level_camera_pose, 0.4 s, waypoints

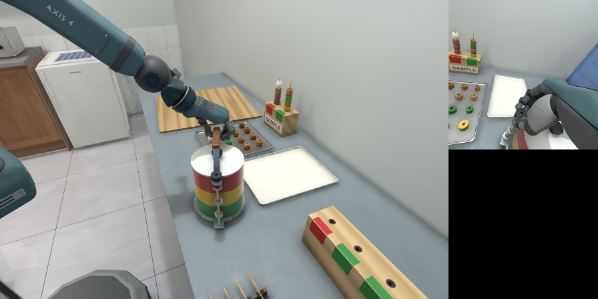R -28 344 555, 7 94 33, 98 -1 -19, 15, tips 14 32 124, 24 60 125, 6 65 125. Base. Camera 1382, -1 58 81, 100 2 0
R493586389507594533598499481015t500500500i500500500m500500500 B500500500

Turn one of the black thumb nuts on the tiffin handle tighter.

R493586388507594533598500481028t500493500i499508500m499507500
